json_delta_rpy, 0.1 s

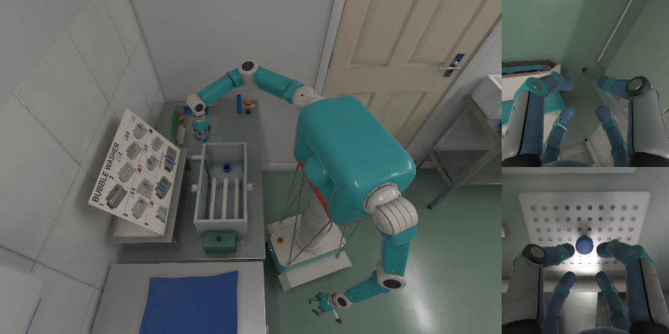R 480 -506 874, 1 2 -100, -45 89 1, 37, tips 0 -25 123, 26 0 123, 0 25 123, -25 0 123. L 176 371 413, 46 -15 -88, 57 80 16, 40, tips 0 27 123, 26 0 123, 0 -26 123, -26 0 123. Base. Camera 534 473 1883, -18 -56 -81, -95 32 -1

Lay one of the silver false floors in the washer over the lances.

{"right": {"position": {"x": 0.0, "y": 0.3, "z": -1.1}}}
